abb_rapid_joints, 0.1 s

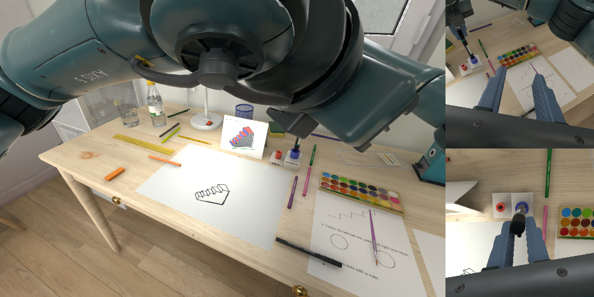R joints 98 27 -80 53 -100 95 39, 645 -250 190, 22 -4 -98, -25 -97 -1, 16. L joints 106 8 -64 120 -114 77 49, 325 -148 345, 50 -70 -51, -86 -46 -22, 34. Torso joints 245. Base. Camera 117 0 440, 82 0 -57, 0 -100 0
T_ROB_R: MoveAbsJ [98.2,26.9,-79.9,52.9,-100.2,95.2,39.4], vmax, fine, tool0;
T_ROB_R: g_MoveTo 15.9;
T_ROB_L: MoveAbsJ [106.0,8.4,-63.9,119.8,-113.8,77.3,48.8], vmax, fine, tool0;
T_ROB_L: g_MoveTo 34.3;
Set_torso [245.0];
Set_base [0.0,0.0,0.0];

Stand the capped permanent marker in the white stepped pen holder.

T_ROB_R: MoveAbsJ [97.7,27.3,-80.0,53.9,-100.3,94.8,40.0], vmax, fine, tool0;
T_ROB_R: g_MoveTo 0.0;
Set_base [-0.1,-0.1,0.0];
